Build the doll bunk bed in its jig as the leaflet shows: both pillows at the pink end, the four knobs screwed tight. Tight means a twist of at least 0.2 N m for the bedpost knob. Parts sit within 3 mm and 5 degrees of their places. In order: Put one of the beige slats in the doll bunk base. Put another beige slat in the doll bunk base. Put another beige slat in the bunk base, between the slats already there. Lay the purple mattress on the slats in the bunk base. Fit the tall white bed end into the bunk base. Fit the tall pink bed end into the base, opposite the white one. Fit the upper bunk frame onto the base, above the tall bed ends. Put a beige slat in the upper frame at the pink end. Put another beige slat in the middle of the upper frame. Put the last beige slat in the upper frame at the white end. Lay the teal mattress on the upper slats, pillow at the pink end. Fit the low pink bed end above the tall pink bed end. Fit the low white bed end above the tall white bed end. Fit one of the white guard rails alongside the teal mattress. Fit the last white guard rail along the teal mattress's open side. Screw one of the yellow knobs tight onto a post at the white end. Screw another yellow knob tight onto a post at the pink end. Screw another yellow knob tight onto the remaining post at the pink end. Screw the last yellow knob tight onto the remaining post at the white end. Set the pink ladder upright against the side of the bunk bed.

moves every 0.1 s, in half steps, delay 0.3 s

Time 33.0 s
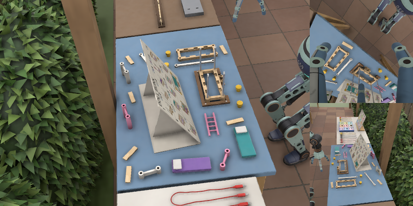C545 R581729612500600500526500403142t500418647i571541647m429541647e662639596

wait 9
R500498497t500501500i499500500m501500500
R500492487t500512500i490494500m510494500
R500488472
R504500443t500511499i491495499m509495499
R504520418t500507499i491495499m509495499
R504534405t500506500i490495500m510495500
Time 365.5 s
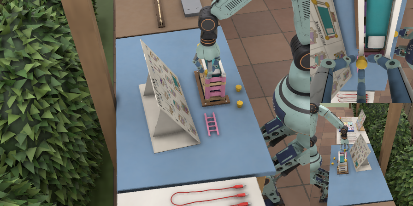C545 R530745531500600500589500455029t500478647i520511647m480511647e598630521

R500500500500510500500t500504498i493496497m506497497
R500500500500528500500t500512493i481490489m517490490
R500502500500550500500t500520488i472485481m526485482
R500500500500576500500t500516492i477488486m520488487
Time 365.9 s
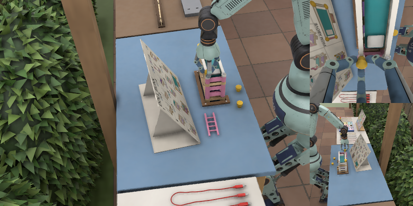C545 R530745531500600500587500451023t500481648i518510648m483510648e598630521

R500500500500594500500
R500500500500604500500t500516491i476488485m521487486
R499500498498606501500t500519490i473487483m524486484
R499500498498608501500t500521488i471486480m526485481
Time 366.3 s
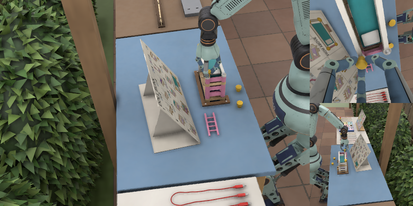C545 R530746531500600500557500418020t500482646i517508647m485509646e598630521

R499500498500606500500t500522488i469486480m527484481
R499500498500608500500
R499500498500606500500
R499500498498604501500
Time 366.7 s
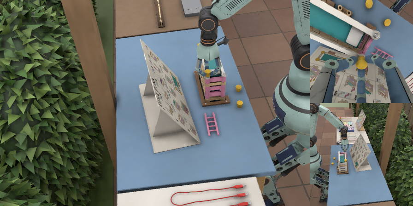C545 R530746531500600500482500402020t500482646i517508646m485508646e598630521

R499502498498604501500
R499502498498606501500
R499502498500606500500
R499502498500608500500
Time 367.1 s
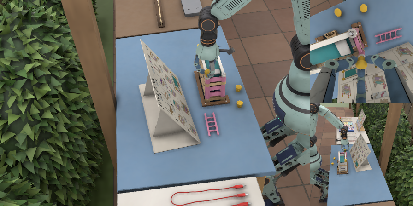C545 R530746531500600500423500436020t500482646i516508646m485508646e598630521

R499502498498606501500
R499502498498608501500
R499502498498604501500
R497502500498594501500
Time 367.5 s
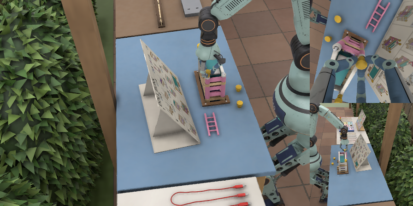C545 R530746531500600501402500519020t500482646i516508646m485508646e598630521

R497504500500582500500
R499504498500548500500i468488480
R499502498500518500500i467490479m524482481
hold
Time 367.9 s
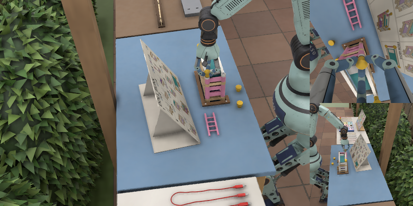C545 R530746531500600500434500575019t500483646i517507647m486509646e598630521

hold
R500504500500512500500i466491479m523480481
R500504500500524500500
R499502498500528500500i465492479
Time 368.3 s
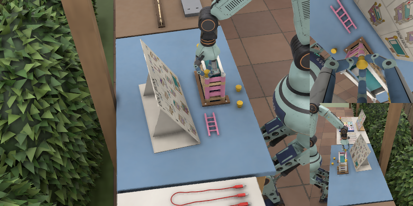C545 R530746531500600500451500587019t500483646i518506647m487511646e598630521

R497504500500528500500
R498504501500530500500
R500504500500528500500t501521489i464493479m522479482
R500504500500518500500
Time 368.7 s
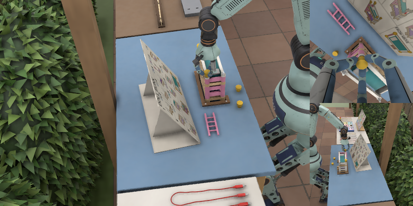C545 R530746531500600500466500594019t500483646i518507647m487511646e598630521

hold
Rt501521488i464494478m522478481
hold
R498504501499504498500t501520489i463495478
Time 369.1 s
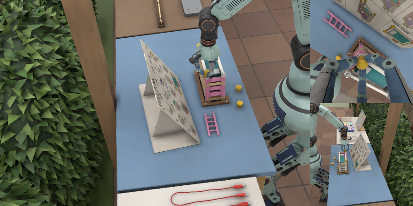C545 R530746531500600500481500598019t500483646i518507647m487510646e598630521

R498504501499516498500
R498504501500528500500
R498504501500522500500t501521489i463496478m521477481
Rt501521489
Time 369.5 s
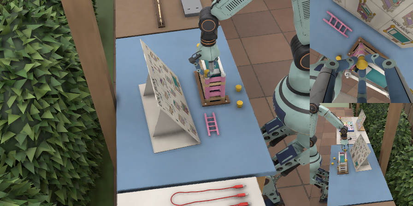C545 R530746531500600500483500598019t500483646i518507647m487510646e598630521

Rt501520489
Rt501521489i463496478
R498502501500500500500t501516492i470494483m519485487
R498502501500492500500t500506498i490498497m506493497
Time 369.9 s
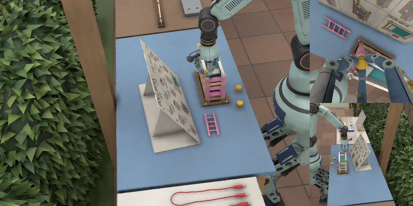C545 R530746531500600500494500600019t500483646i518507647m486510646e598630521

R498502501500484500500t500499500i501500500m499500500
R498498501500482500500t500497500i503502500m498501500
R498494501500486500500t500495500i504503500m497502500
R500486500500492500500t500491500i507506500m492504500
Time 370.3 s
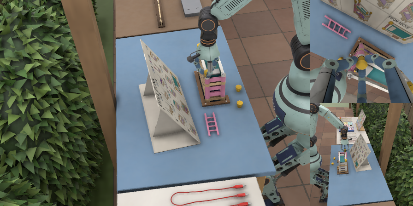C545 R530746531500600500488500599022t500482646i518507647m485510646e598630521

R500476500t500491500i505505500m492504499
R500464500t500496500m494502500
R500456500
R500462500i500501500
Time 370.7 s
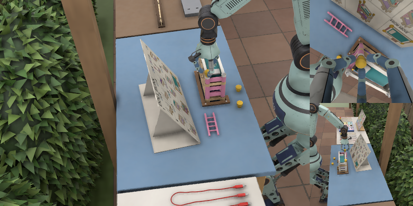C545 R530743531500600500481500598037t500473646i524512647m478514646e600629521

R500472500
R500486500m501499500
hold
R500500500
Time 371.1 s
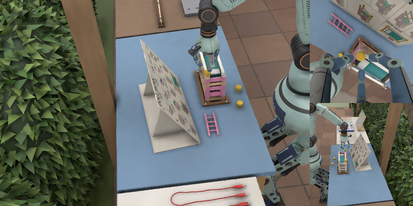C545 R530736531500600500481500598040t500472646i525514647m475515646e604629520

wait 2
B495504500
B485510500
B475518500
B465525500
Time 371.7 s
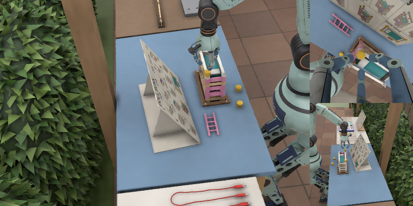C545 R530734531500600500481500598040t500472646i525514647m476514646e605628520

B458529500
B454532500
B453533500
B454533500
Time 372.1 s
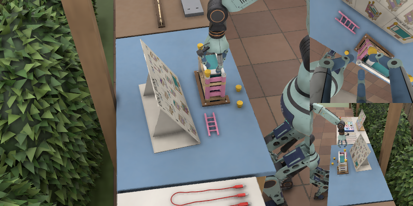C545 R542734524500600500481500598040t500472646i525514647m476514646e620628511

B458530500
B463526501
B472519501
B482513500
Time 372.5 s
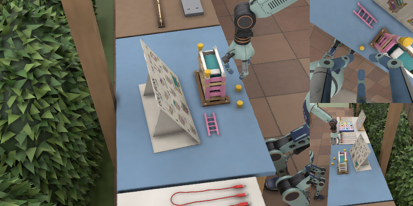C545 R563734511500600500481500598040t500472646i525514647m476514646e640628499

B493506500
hold
hold
hold
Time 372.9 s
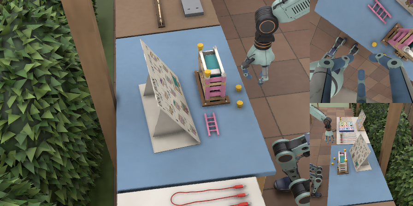C545 R575734504500600500481500598040t500472646i525514647m476514646e650628493

hold
hold
hold
R498492504500490500500t500497500i502502500m497502500
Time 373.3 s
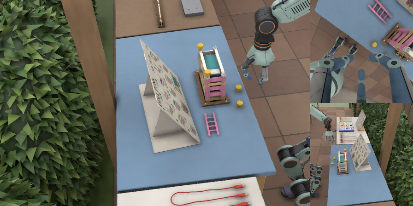C545 R574734504500600500481500598040t500472646i525514647m476514646e649628493

R497486505500478500500
R493492508500464500500
R490502513500450500500
R490508516500442500500
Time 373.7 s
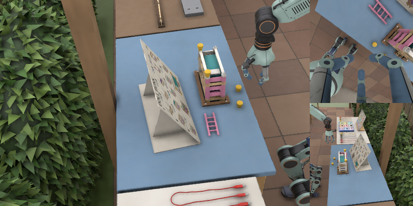C545 R574733505500600500476500597042t500471646i525515647m475514646e650628493

R488512517500438500500
R488514517500438500500
R490516516500440500500
R490518516501440502500
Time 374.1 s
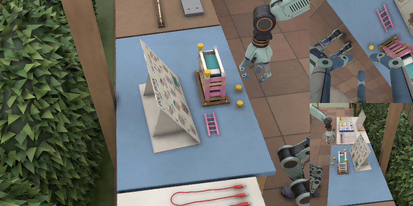C545 R572734507500600500441500581046t500469646i526516647m473516646e647629494

R488518514501438502500
R488518514502438499500
R490518516502438499500
R490520516500440500500
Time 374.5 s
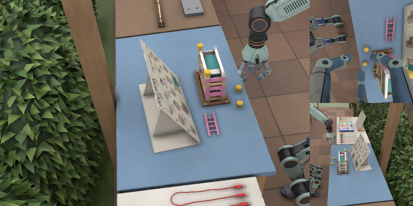C545 R570737511500600500412500547046t500469646i527516647m473516646e642630495

R488524517500438500500
R488526517501438502500
R488530514501440502500
R490536516500438500500
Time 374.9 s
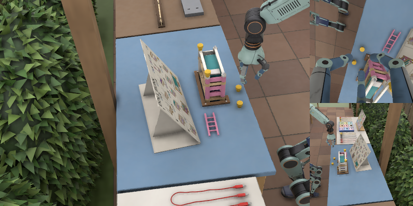C545 R567742514500600500400500502046t500469646i527516647m473516646e637632496

R488544517500438500500
R490560516500440500500
R490574513501446502500
R492584509501462502500
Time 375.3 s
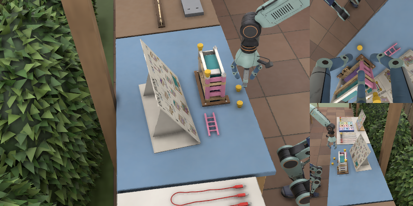C545 R565749518500600500410500457046t500469646i527516647m473516646e631634498

R497586505500480500500
R500566500
R502542499
R502520499501500502500
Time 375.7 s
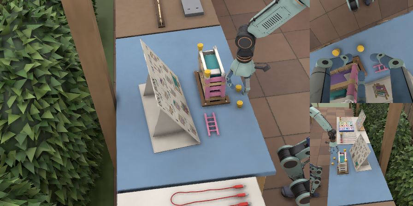C545 R563766521500600500429500429046t500469646i527516647m473516646e619641502

R500506500
hold
hold
hold
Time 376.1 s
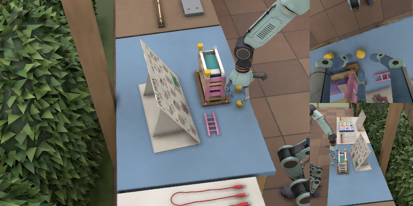C545 R563774520500600500430500428046t500469646i527516647m473516646e615643503

R501512502
R504528502
R504540502
R503544500
R503538500
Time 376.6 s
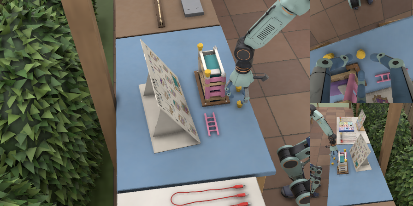C545 R564776521500600500430500428046t500469646i527516647m473516646e614644503

R500526500
R500512500
hold
hold
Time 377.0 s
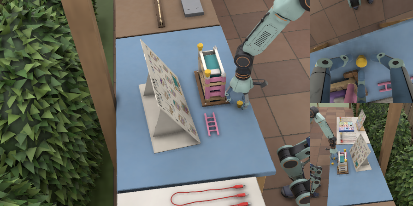C545 R564784521500600500430500428046t500469646i527516647m473516646e609648504

hold
Rt500504500i495497500m504498500
hold
Rt500504500m504498500
Rt500504500i495497500m504498500
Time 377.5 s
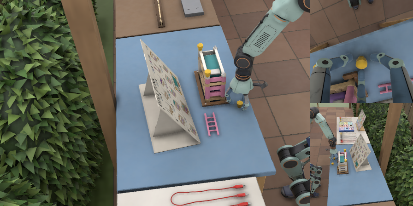C545 R564784521500600500430500428044t500470646i526515647m474515646e609648505

Rt500504500i495497500m504498500
Rt500504500i495497500m504498500
Rt500504500i495497499m504497500
Rt500504500i495497499m504497500
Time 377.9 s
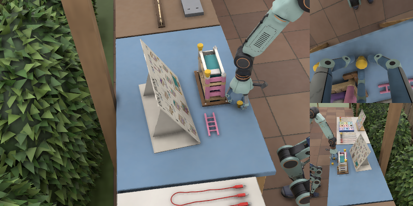C545 R564784521500600500430500428034t500475646i521512647m478513646e609648505

Rt500504500i495497500m504497500
Rt500500501i500499500m501500500
R500502500t500504498i494496497m506496497
Rt500510495i488493492m512493493
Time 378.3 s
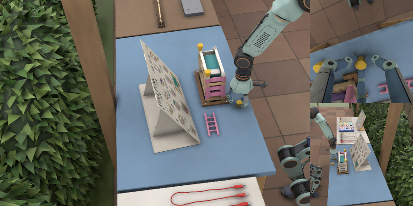C545 R564784521500600500430500428023t500479647i515509647m482510647e609648505

Rt500513493i484491490m516491491
Rt500512494
R500494500i486492492
R500486500
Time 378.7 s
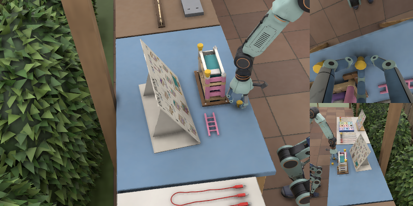C545 R564785521500600500430500428020t500481646i514508646m483510646e608649505

R500476500500492500500
R500470500500478500500
R500460500500464500500
R500448500500450500500
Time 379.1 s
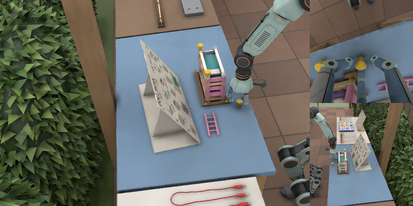C545 R564783521500600500431500428020t500481646i514508646m484510646e609648504

R498442501500442500500
R495438504500438500500
R492438503502438499500
R491438505502438499500
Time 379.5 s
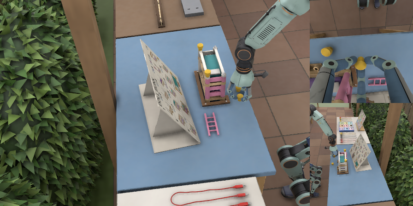C545 R564772521500600500460500408020t500481646i514508646m484510646e617642502

R489440506500438500500
R483442508500438500500m514490492
R477444510500438500500
R474446513502438499500
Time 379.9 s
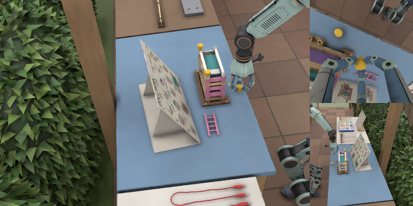C545 R562758522500600500506500400020t500481646i514508646m484510646e624638501

R470450514502438499500
R464452516500438500500
R461458518500440500500
R462466520500444500500
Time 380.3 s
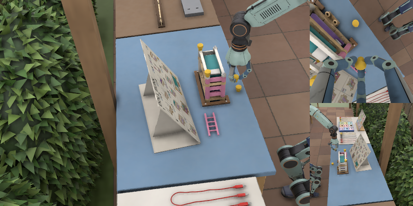C545 R557746524500600500551500414020t500481646i514508645m483509646e626637501

R468482515500458500500
R477500510500476500500
R487510506500490500500
hold
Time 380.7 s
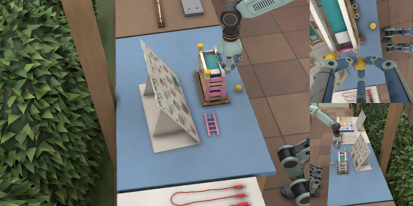C545 R549739528500600500581500441020t500481646i514508645m483509646e623638502

hold
hold
R502504509501498502500
R502506516
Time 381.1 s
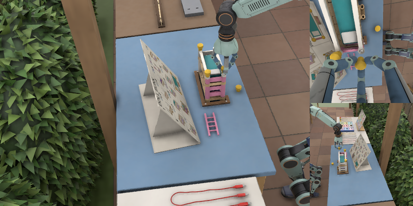C545 R547740529500600500583500445020t500481646i514508645m483509646e621640503

R502506519500498500500
R501506517500496500500
R502506512
R501506504
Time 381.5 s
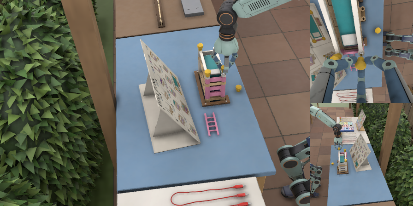C545 R547741532500600500584500446020t500481646i514508645m483509646e621640504

R502508499
R502510499
R500510500
R498510501
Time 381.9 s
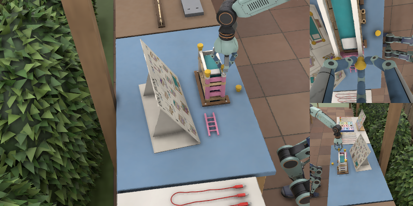C545 R548743533499600500585500447020t500481646i514508645m483509646e620640504

R500512500
R500512500
hold
hold
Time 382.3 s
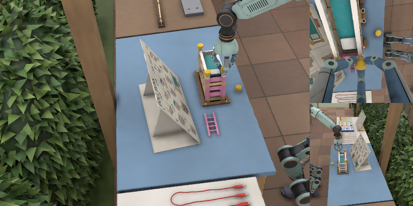C545 R548745533499600500585500447020t500481646i514508645m483509645e619641505

R498504501500524500500t500511495i487493493m514491493
R500502500499550498500
R500502500499578498500t500510496i488494494m512491494
R500504500500600500500
R499502498500608500500
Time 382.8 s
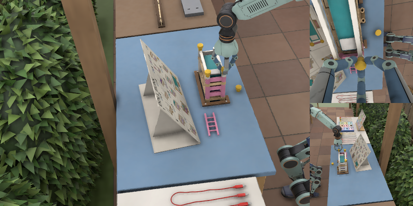C545 R548745533499600500578501437020t500481646i514508645m484510646e619641505

R499502498500612500500
R499504498500614500500
R499504498500614500500
R497504500498612501500
